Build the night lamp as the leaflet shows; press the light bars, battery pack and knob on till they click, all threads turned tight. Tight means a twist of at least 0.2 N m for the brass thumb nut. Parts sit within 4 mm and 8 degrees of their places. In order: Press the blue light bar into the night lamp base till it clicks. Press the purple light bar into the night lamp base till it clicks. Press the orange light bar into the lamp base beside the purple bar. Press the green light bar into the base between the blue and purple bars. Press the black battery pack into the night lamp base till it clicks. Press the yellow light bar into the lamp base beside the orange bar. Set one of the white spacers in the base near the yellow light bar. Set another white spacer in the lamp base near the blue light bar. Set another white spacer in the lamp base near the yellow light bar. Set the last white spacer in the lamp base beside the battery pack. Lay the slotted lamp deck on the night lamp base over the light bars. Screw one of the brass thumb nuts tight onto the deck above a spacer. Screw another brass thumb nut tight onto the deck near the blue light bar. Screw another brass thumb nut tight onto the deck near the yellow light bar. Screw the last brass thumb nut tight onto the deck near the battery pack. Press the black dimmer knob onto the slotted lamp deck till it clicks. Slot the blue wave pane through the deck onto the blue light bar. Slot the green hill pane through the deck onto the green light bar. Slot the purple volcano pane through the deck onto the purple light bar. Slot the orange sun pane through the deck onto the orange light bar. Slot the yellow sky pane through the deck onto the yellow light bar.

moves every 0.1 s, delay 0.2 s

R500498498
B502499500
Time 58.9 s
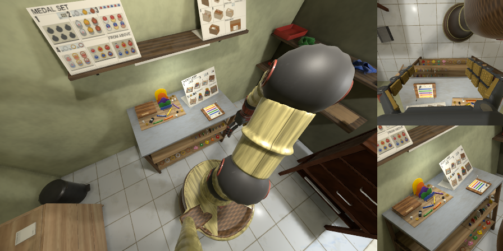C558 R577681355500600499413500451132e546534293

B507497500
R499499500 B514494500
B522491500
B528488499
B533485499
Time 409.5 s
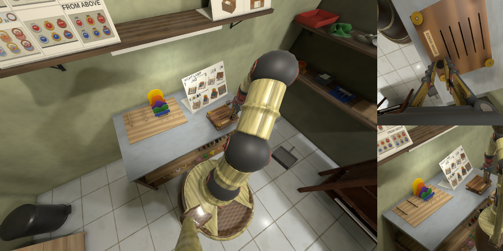C558 R584697395500600500482500598019e557552326

R500494499501500500508
hold
hold
hold
R499496498500500500500
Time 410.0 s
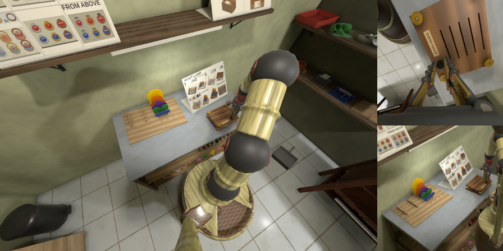C558 R583697394500600500482500598020e557552326

R499500498
hold
R500495499
R499486498
R489482499500500500486
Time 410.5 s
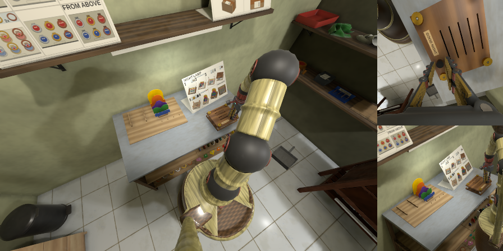C558 R584695395500600500482500598027e556552326

R472486501
R456491505500499500500
R445494506500498500500
R440496506500497500500
R440497506500497501500
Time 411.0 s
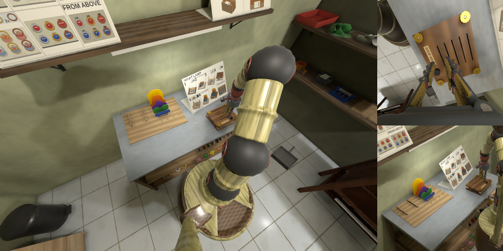C558 R567690397501600500481500598026e548548323

R440497506500496502500
R440498506500496501500
R439498507501495501500
R439498506501495501500
R440498506500495501500
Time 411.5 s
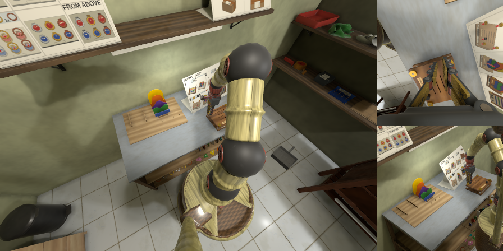C558 R538689400501600500475501597013e537547324

R440498507500495502500
R439499507500495502500
R439499506500495501500
R440499506500495501500
R440499506500495501500
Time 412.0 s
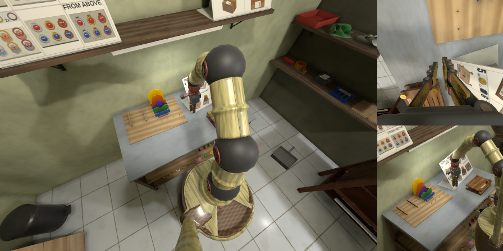C558 R505689404501600500466501594013e523549327

R440499507501496501500
R440500507500496502500
R440501507500496502500
R441502507500497501500
R446503506
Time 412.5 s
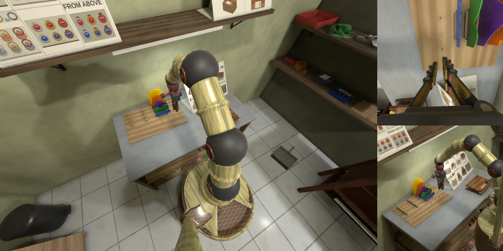C558 R473689408501600500458501591014e508555331

R456503505501499501500
R470504503
R484506502
R494507501
R499506501
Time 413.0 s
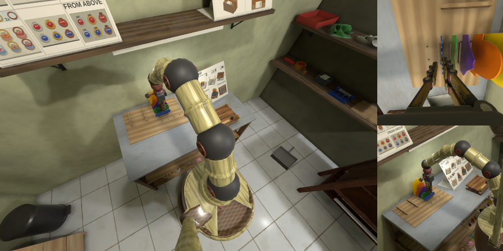C558 R450692411501600500456500590013e495563335

R501504500500500501500
hold
hold
hold
hold
hold
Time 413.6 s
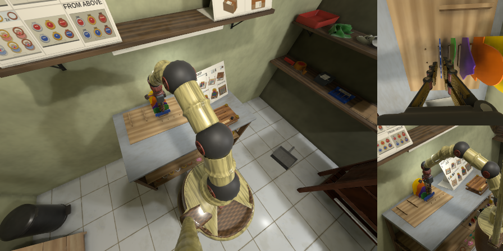C558 R448695411500600500456500590013e493565337

R503499501
hold
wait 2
R501504499
R501511499
R501515499
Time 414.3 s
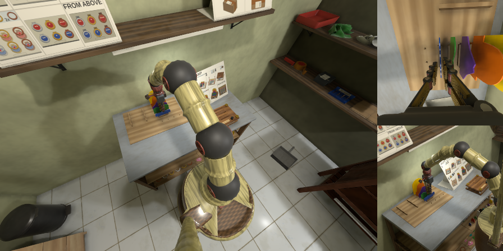C558 R449695411500600500456500590013e494565337

R501514499
R501512499
R501508499
hold
R502499499
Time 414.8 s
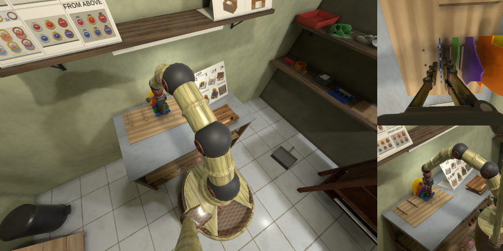C558 R448703411500600500456500590013e492570339

R502498500500500500486
hold
hold
hold
hold
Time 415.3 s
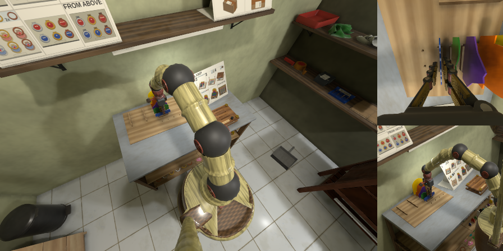C558 R449704411500600500456500590011e492570340

hold
hold
hold
hold
R501495499
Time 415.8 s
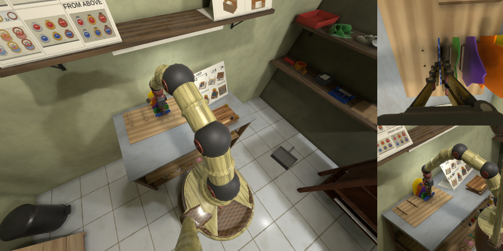C558 R449704411500600500456500590002e492570340

R501492499
R502490499
R502490499
R502493499
hold
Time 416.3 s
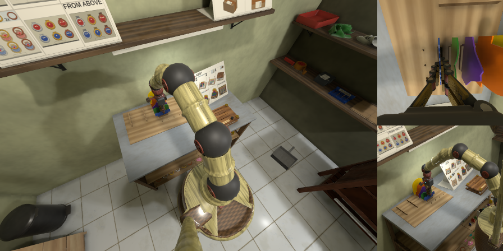C558 R449702411500600500456500590002e493568339

R501499499
hold
R501497499
R502490499
R504481499
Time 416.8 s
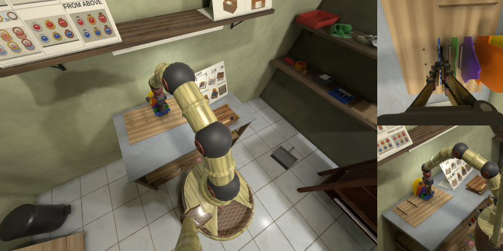C558 R449700411500600500456500590002e493568338

R516473498
R530469497
R546473495
R557480494
R562487493499499500500
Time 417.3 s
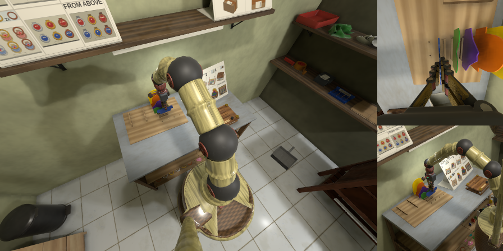C558 R460688410500600501456499590002e501558333

R563490493
R563493493500499499500
R563495493
R563497493500499499500
R563498494500498499500
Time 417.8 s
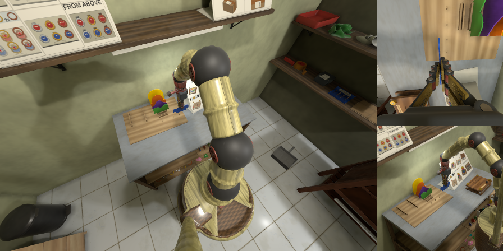C558 R490684407499600500455499589002e515550328

R563499493
R564498493500499498500
R563499493500499498500
R563499493500499499500
R563500492499498499500
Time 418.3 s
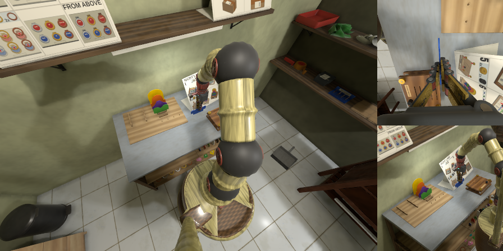C558 R523683404499600501453499588002e529546323

R563501492
R563502492500499498500
R561503493
R553504493
R542506494
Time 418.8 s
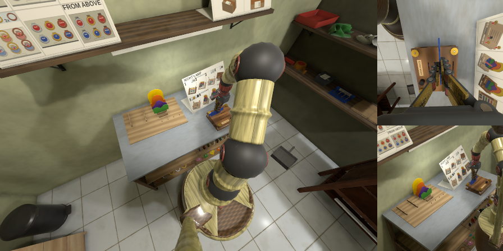C558 R560685400499600500451499587002e545546322

R528508496
R515508498
R506507499
R502506499
hold
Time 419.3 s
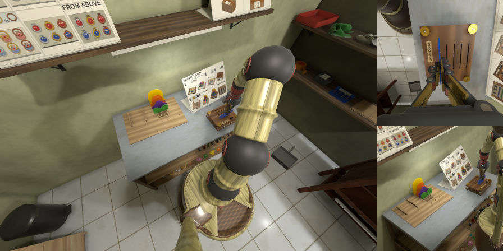C558 R573689398500600500451500587002e550548324

hold
hold
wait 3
R498498498
hold
hold
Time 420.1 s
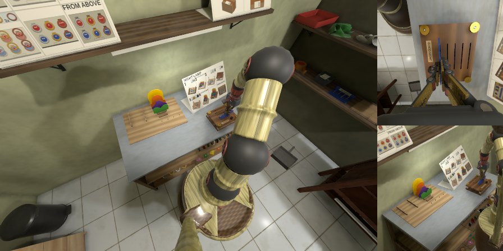C558 R573690398500600500451500587002e551549325

hold
hold
R500499498499500502500
R500499497499500503500
R501501497499500503500
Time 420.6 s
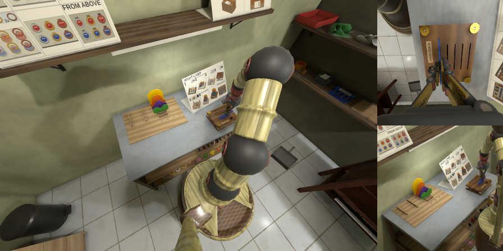C558 R573690398499600499451500587002e551549325

R501502498
R500502499
R499502499
R499501499
R498500500
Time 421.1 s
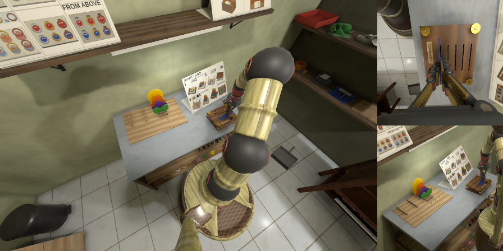C558 R573692398496600498451500587002e552550326

R498501501
hold
R499501501
R500501501500500501500
R501501500
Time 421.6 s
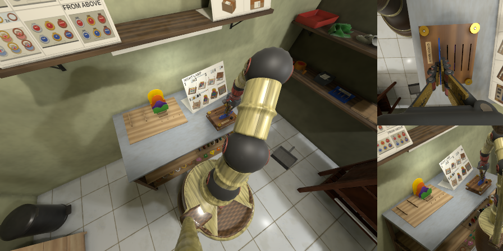C558 R573692399497600498451500587002e552551327

R502499499
R501499498501500498500
R500500497502500497500
R499500497502500497500
R499500498501500498500
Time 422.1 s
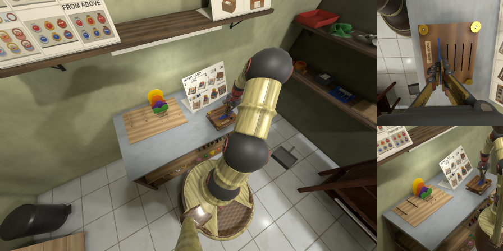C558 R573693398498600499451500587002e552551326

R500500498
R500500498
hold
hold
R500502498
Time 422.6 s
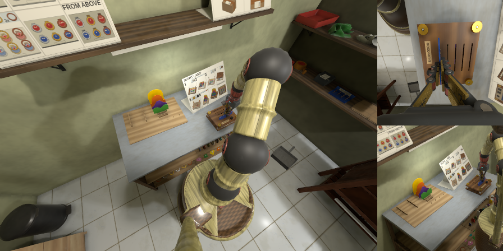C558 R573694398500600500451500587002e552551326

R499505499
R499506499
R500505499
R500502499
hold
hold
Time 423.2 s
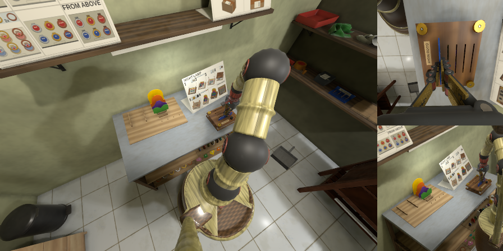C558 R573697398500600500451500587002e552552328

R500498499500500500510
R500498499500500500507
hold
hold
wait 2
R499499498
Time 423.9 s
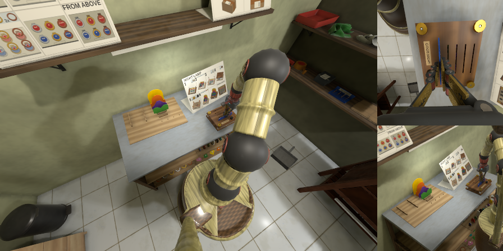C558 R573697398500600500451500587008e552552328

hold
R499494499
R500486499
R493479499
R482477501
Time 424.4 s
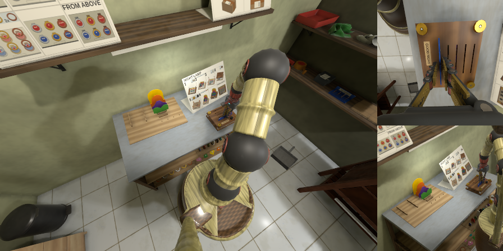C558 R573696398500600500451500587013e552551327

R467480505
R452486507500501500500
R442493508
R440496509
R441498509
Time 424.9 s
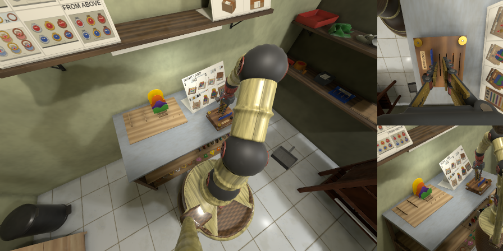C558 R557687401500600500451500587013e542547324

R442498508500501501500
R441498508
R441498508500501501500
R441499508
R441498509501501501500
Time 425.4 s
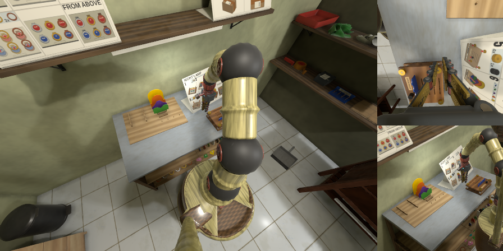C558 R528686406501600500452501588013e531548326

R441499508
R441498509500501502500
R441499509500501502500
R441499509501501501500
R441499509501501501500
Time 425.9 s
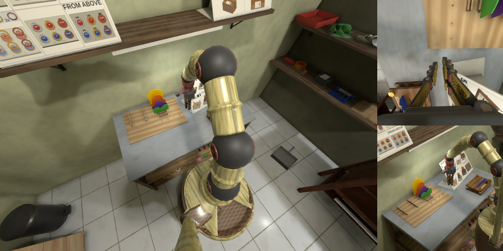C558 R497686411501600500454501589013e518552331

R441499509500501501500
R442499509
R443500509
R448501508
R458503506
